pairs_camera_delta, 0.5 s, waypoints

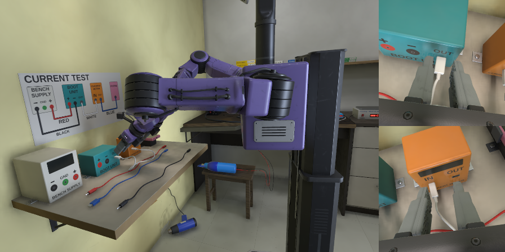R -232 56 1012, -59 61 53, 52 -22 83, 32. L -294 100 907, -64 64 43, 38 -23 90, 25. Base. Camera 360, -7 -97 -22

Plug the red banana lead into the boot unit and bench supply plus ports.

R: position x=+26 y=-12 z=+16 rotation rx=+1.1 ry=+14.9 rz=+3.2 | L: position x=+4 y=-11 z=-35 rotation rx=-0.7 ry=-11.1 rz=-2.4 grip=+7 | base forward=+0 left=+0 turn_left=+0.0
